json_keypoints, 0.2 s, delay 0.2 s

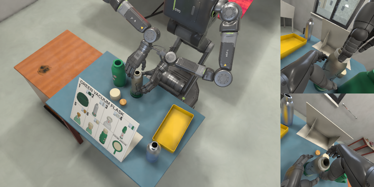R 467 -18 956, 0 0 -100, 98 -18 0, 65, tips 15 8 125, 21 89 126, 4 86 125, -12 87 122, -28 89 109. L 458 -6 860, 54 -67 -50, -78 -63 0, 91, tips 15 6 124, 21 -99 125, 4 -100 125, -12 -101 122, -28 -100 105. Base. Camera 1032 419 1926, -42 -30 -86, -62 79 2
{"right": {"points": [467.3, -17.3, 1076.0, 425.5, -9.9, 956.1, 508.8, -25.4, 956.0], "thumb": [15.0, 7.9, 124.6], "index": [20.9, 88.9, 125.9], "middle": [4.3, 86.4, 125.3], "ring": [-12.2, 86.9, 121.7], "little": [-27.5, 88.5, 108.9]}, "left": {"points": [393.2, 74.5, 920.6, 415.1, -41.0, 860.5, 501.3, 28.2, 860.5], "thumb": [15.5, 5.9, 123.9], "index": [20.9, -99.3, 125.0], "middle": [4.3, -100.0, 125.0], "ring": [-12.5, -100.7, 122.0], "little": [-28.1, -100.2, 104.6]}, "base": [0.0, 0.0, 0.000]}

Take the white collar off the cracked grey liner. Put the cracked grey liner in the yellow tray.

{"right": {"points": [467.1, -17.8, 1064.4, 425.8, -10.3, 944.4, 508.5, -25.7, 944.4], "thumb": [15.3, 7.7, 124.7], "index": [20.9, 87.5, 125.4], "middle": [3.8, 86.4, 125.3], "ring": [-12.3, 86.5, 121.7], "little": [-27.6, 88.6, 108.9]}, "left": {"points": [404.0, 61.4, 920.5, 426.1, -54.1, 860.4, 512.0, 14.9, 860.4], "thumb": [15.4, 6.2, 123.8], "index": [20.9, -99.5, 125.5], "middle": [4.3, -100.6, 125.1], "ring": [-12.6, -101.1, 121.9], "little": [-28.1, -100.3, 104.6]}}
